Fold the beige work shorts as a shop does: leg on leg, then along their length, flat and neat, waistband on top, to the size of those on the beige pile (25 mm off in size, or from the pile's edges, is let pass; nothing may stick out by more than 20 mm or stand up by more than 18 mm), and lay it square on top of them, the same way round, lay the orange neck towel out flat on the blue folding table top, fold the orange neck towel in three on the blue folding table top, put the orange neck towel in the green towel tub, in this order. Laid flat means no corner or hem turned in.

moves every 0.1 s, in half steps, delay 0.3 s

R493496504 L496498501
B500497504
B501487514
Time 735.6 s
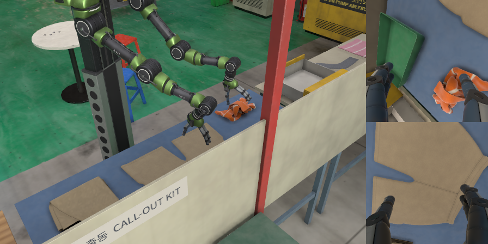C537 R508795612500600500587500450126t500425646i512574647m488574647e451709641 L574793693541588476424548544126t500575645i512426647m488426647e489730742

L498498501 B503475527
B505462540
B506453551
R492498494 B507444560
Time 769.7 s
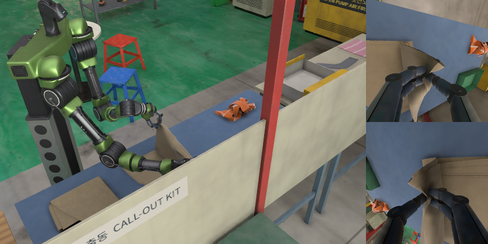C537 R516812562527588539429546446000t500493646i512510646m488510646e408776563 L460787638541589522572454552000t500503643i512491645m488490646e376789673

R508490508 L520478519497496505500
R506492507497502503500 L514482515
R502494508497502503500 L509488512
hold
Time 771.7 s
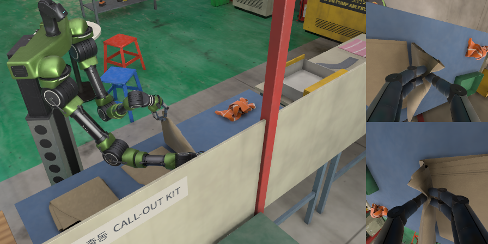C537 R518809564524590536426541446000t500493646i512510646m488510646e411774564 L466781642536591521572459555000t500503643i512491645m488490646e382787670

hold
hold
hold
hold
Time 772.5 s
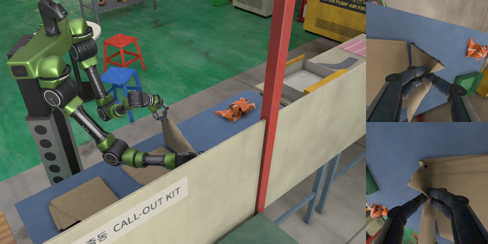C537 R518809564524590536426541446000t500493646i512510646m488510646e411774564 L466781642536591521572459555000t500503643i512491645m488490646e382787670

R493500498501498498500 L488506495501502498500
R491502496 L483510490
R488504495503498495500 L476514488501504496500
R486506494503498495500 L471518483502504493500
R483508492504496493500 L466524482502504493500
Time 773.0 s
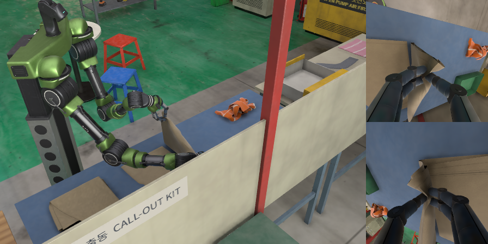C537 R518810564524590536427542446000t500493646i512510646m488510646e410775564 L465782642537591521572458554000t500503643i512491645m488490646e381788671

R481510491506496492500 L463528477504504493500
R480512487506494492500 L458534474504504493500
R480514487506494492500 L457538472504506491500
R480514487506494490500 L455540471504506491500
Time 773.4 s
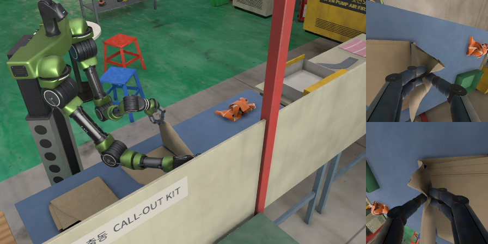C537 R516811562527588539429545446000t500493646i512510646m488510646e408776563 L460786638540589522572454552000t500503643i512491645m488490646e376789673

R478514487506494490500 L455542473504506491500
R478516487508494490500 L455542473504506491500
R478516487508494492500 L455544473504506491500
R480518487508494492500 L455546473504506491500
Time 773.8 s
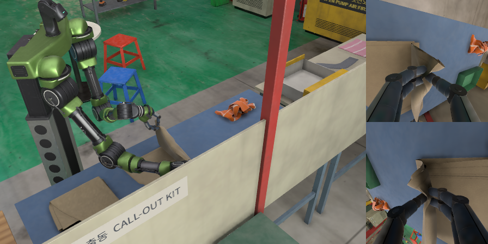C537 R513813560529586542433550445000t500493646i512510646m488510646e406777562 L455791634545587523571450549000t500503643i512491645m488490646e372790675

R480518487506494492500 L455548471504506491500
R480518489506496492500 L457550472504506491500
R480518489506496492500 L458550474504506491500
R483516490506496492500 L463546477502506491500
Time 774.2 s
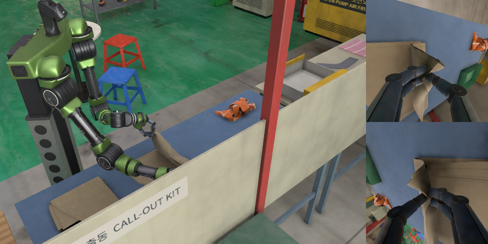C537 R510816558532583547437555445000t500493646i512510646m488510646e404778561 L448798629550583523570445546000t500503643i512491645m488490646e367792678

R483516490504496493500 L465542478502506493500
R485512492505496495500 L471536483502504493500
R488510493503496495500 L475530486
R491508496 L480524489501502498500
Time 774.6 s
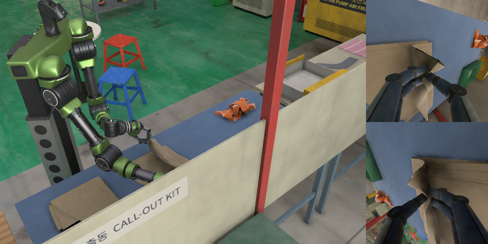C537 R507820556534579551441560446000t500493646i512510646m488510646e402778559 L441807624555580523568440542000t500503643i512491645m488490646e364792681

hold
L491506498
hold
hold
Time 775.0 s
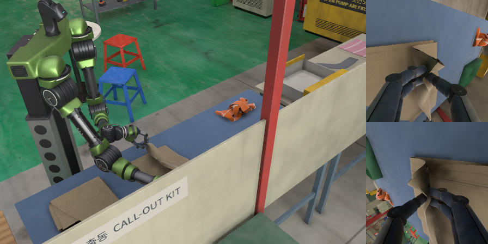C537 R506821555535578552443562446000t500493646i512510646m488510646e402778559 L438811622557579524568439540000t500503643i512491645m488490646e363792681

L499498502499500498500
hold
hold
hold
hold
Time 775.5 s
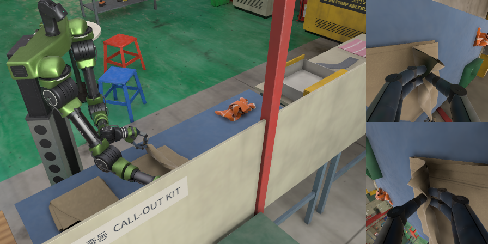C537 R506822555535578552443562446000t500493646i512510646m488510646e402778559 L438811622557578523568438540000t500503643i512491645m488490646e363792681

R496500501501500498500 L494504500
R496502499 L491508496501502498500
R491506496503498497500 L486514494
R490506494503498495500 L483518492503504495500
R488510493503496495500 L478526489503504495500
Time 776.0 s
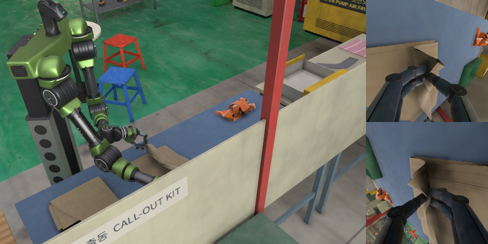C537 R506822555535577553444563446000t500493646i512510646m488510646e401779558 L438812622558578523567438540000t500503643i512491645m488490646e362792681

R486512494504496493500 L474530486502504493500
R485514492505496495500 L471534485502504493500
R485514492506496492500 L471536483504504493500
R483516490504496493500 L471538483504504493500
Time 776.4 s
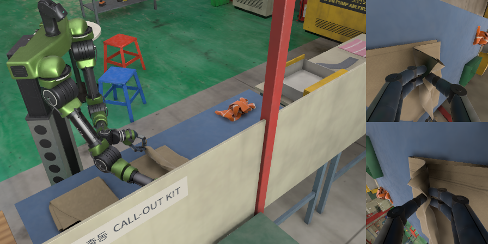C537 R504824554536575555446565446000t500493646i512510646m488510646e401778557 L435816620561576524566435538000t500503643i512491645m488490646e362793682

R483516490504496493500 L471536483504506493500
R483516490504496493500 L471536483504506493500
R485516492506496492500 L469536484502506493500
R485514492506496492500 L469536484502504493500
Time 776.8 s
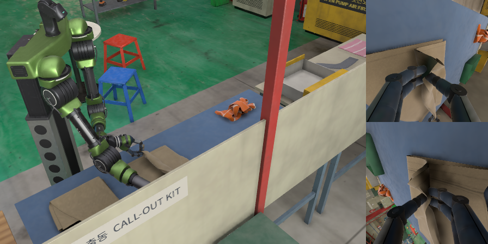C537 R502827552538572558450569447000t500493646i512510646m488510646e401778556 L431822617564573524564432535000t500503643i512491645m488490646e361793681

R485516492505496495500 L471536483502504493500
R485514492505496495500 L473532485502504493500
R486512494503496495500 L476528488502504493500
R488508495 L481522491
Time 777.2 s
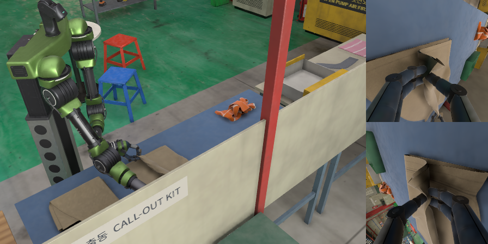C537 R500829551540569560454572448000t500493646i512510646m488510646e401777554 L427827614567570523563429532000t500503643i512491645m488490646e360792680

R491504498501498498500 L486516494501502498500
R494502500 L491510496501502498500
hold
hold
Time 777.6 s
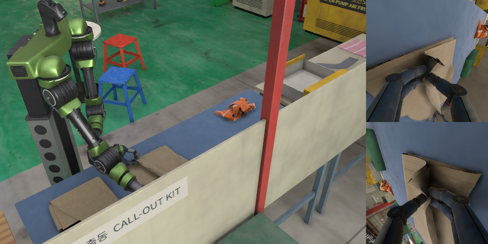C537 R498831549540567563456574449000t500493646i512510646m488510646e402776552 L423831612570567523561426530000t500503643i512491645m488490646e360792678

R498498501
hold
hold
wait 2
L496498501
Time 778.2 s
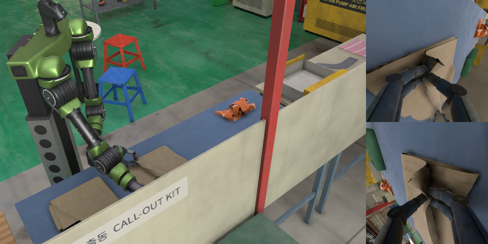C537 R498832549540567563457574449000t500493646i512510646m488510646e403775552 L423832612571567523561426529000t500503643i512491645m488490646e360792678

L493498498
R496498501499500498500 L489498497
L484498494
L482500495
R498496499 L481500493
R498496499 L481500493
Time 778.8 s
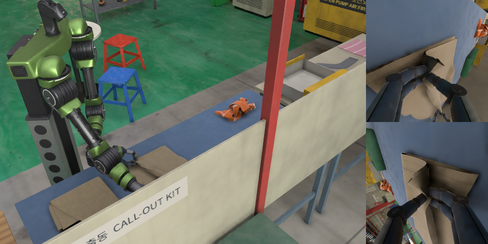C537 R498832549540567563457574449000t500493646i512510646m488510646e402775552 L422832611571567523560426529000t500503643i512491645m488490646e360792677

L483498492
L484498494
R496496501 L487498497
hold
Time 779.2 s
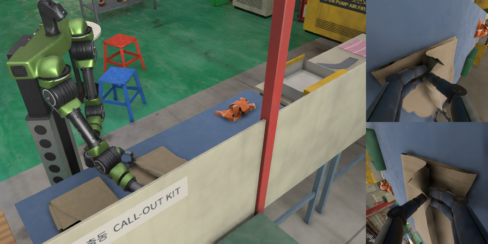C537 R498832549540567563457574449000t500493646i512510646m488510646e402775552 L419832609571567523560426529000t500503643i512491645m488491646e360792676

hold
R498498501 L496500501
hold
hold
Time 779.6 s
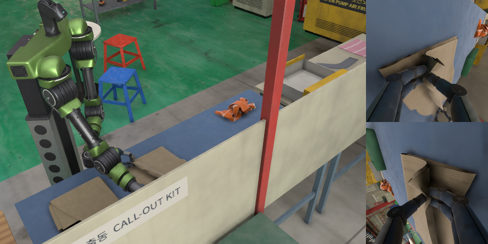C537 R498832549540567563457574449000t500493646i512510646m488510646e402776552 L418832609571567523560426529000t500503643i512491645m488491646e359792675

hold
Rt500530479i500479489m500478488 Lt500476484i500520490m500521489
Rt500510492i500495497m500494496 Lt500495495i500504497m500505496
Rt500485499i500514501m500513500 Lt500519501i500485500m500486500
Rt500476500i500521501m500520501 Lt500527502i500479501m500479501
Rt500473501i500522501m500522501 Lt500530503i500478502m500478502
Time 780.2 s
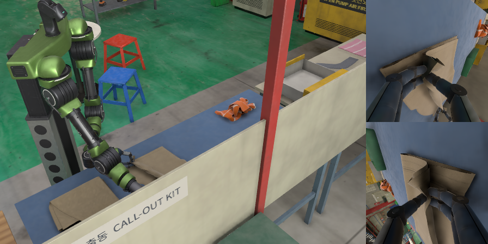C537 R498832549540567563457574449000t500493646i512510645m488510646e402776551 L418832609571567523560426529000t500504643i512491645m488490646e359792675

Rt500484500i500512500m500513500 Lt500515501i500488501m500488501
Rt500495500i500504500m500504500 Lt500505500m500496500
Rt500501500 Lt500499500i500499500
hold
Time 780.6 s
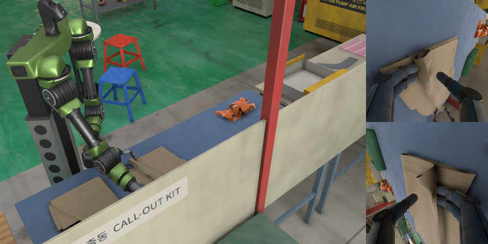C537 R498832548541567563457574449043t500469646i512529646m488529646e402775551 L418832609571567523561426529043t500531646i512471646m488471647e359792675

Li500499500
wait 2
R496496501 L496498501i500498500
R493496498 L493496498
R488494495 L488496495498500501500i500498501
R485494492 L485494492
R482492488499500502500 L481492491497500503500
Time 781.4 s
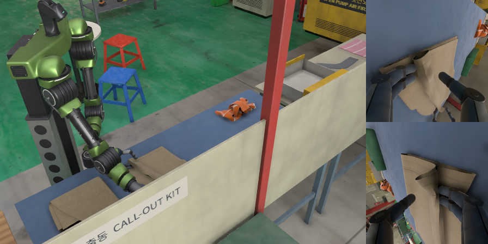C537 R498832548540567563457574449046t500468645i512531646m488531646e402776551 L418832609571567523561426529045t500532645i512470646m488470646e359792675

R479490485 L478490489
R475488484497500503500 L474488486497500505500i500501500
R472484481497500503500 L471486485495502505500
R471482479495500504500 L471482483495502505500
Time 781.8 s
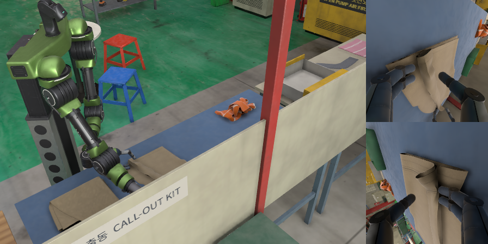C537 R495831546540567562456574449046t500468645i512531646m488531646e400777551 L415831607570568522561427530046t500532645i512468647m488470646e359791674

R471480479 L471480485495502505500i500501499
R474480480497500503500 L471478485495502505500
R474480482497500503500 L472478487495502505500
R477476484495500504500 L474478488495502505500
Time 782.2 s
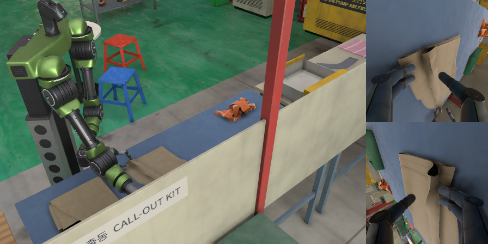C537 R491828543539569561455572447046t500468645i512531646m488531646e397779552 L411829604568570520564429531045t500532645i512469647m488470646e358791673

R477474485495498504500 L476476490495502505500
R480474487 L479476491495502505500
R482476486497500505500 L481476493
R485478490 L484478494497500503500
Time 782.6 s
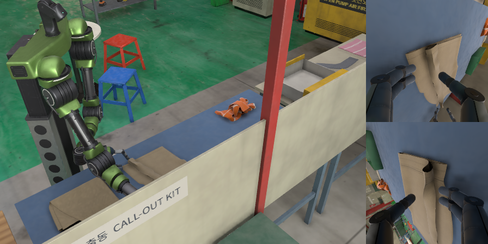C537 R488826540538571560454570446046t500468645i512531646m488531646e395780552 L407826602567572518566432532045t500532645i512470646m488470646e358791673

R487480491497500503500 L486480495497500503500
R490482494 L489482497497500503500
R493484496 L491484498
R495488497 L494488500
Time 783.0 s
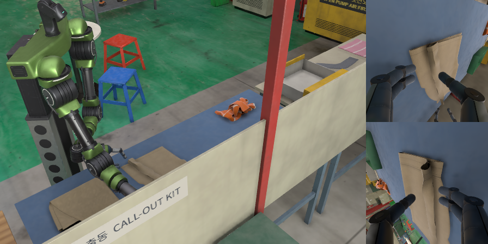C537 R485822537536573558453568444046t500468645i512531646m488531646e393781552 L404822600565575516568434533045t500532645i512470646m488470646e357791672

hold
hold
hold
hold
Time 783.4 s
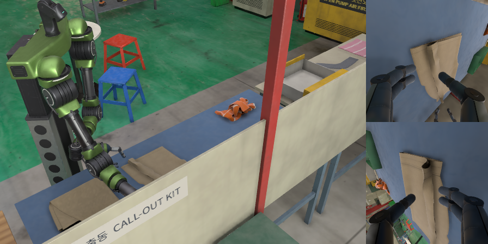C537 R484820537536573558453568444046t500468645i512531646m488531646e392781552 L403820600564575515568435533045t500532645i512470646m488470646e357791672

R497494503 L499496502
R497486503e502488499 L499488502e500490500
R499474502e502476499 L499476502e500476500
R499460502e501458498 L498462501e500460500
R499448502e501448498 L498448501e500450500
R499434502e502444499 L498436501e500444500
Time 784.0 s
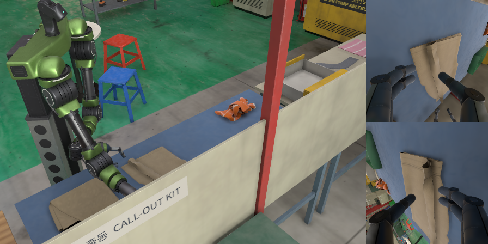C537 R484819537536573558453568444046t500468645i512531646m488531646e392780552 L403819600564575515568435533045t500532645i512470646m488470646e357790672

R499430502e500442500 L497430503e500444500
R499432502e502442499 L497434503e500444500
R497438503e502442499 L499438502e500444500
R496440501e501442498 L499440502e500442500
